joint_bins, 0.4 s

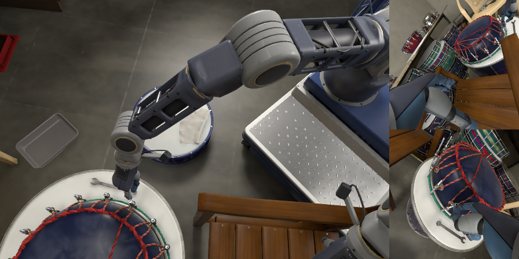R joints 20 66 -4 68 36 33 -72, 803 -327 521, -23 -10 -97, 90 37 -25, 0, tips 27 65 79, 24 91 103, 5 34 54, -8 31 50. L joints -17 20 -11 134 7 -10 1, 633 79 688, 0 0 -100, -100 0 0, 81, tips 13 10 103, 18 -89 104, 3 -89 105, -11 -90 102. Torso joints 278. Camera 823 -110 1306, -29 -26 -92, -76 65 5

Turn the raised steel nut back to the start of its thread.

127 130 127 123 127 130 130 0 128 128 128 128 128 128 128 128 128 128 128 128 128 128 128 128 128 128 128 255 128 128 128 128 128 128 128 128 128 128 128 128 128
